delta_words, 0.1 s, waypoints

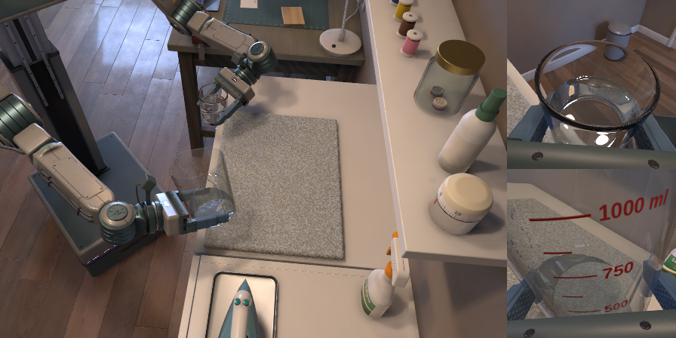R -65 800 496, 91 21 36, 42 -42 -81, 107. L -92 833 819, -67 44 -59, -66 0 75, 74. Camera 929, 3 80 60, 100 -3 0

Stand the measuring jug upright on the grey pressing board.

R right 10 down 6 away 5 tipaway 12 cw 2 tipleft 8 close 10 L right 34 up 2 away 80 ccw 1 close 10
